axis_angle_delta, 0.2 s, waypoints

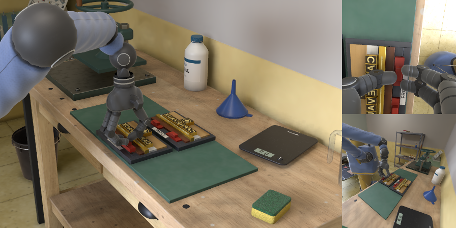R 443 -575 932, -2 -3 -100, -87 50 0, 6, tips 0 -15 159, 15 13 160, -15 13 161. Base. Camera -680 -1281 1626, 81 41 -42, 45 -89 1

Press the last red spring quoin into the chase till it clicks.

position: 0.1 -0.2 -0.3; rotation: -0.82 -0.57 0.02 0.2; gripper: 0.0; thumb: 0.0 0.8 -0.5; index: 0.0 -0.5 -0.3; middle: 0.0 -0.6 -0.3
base: 0.0 0.0 0.0
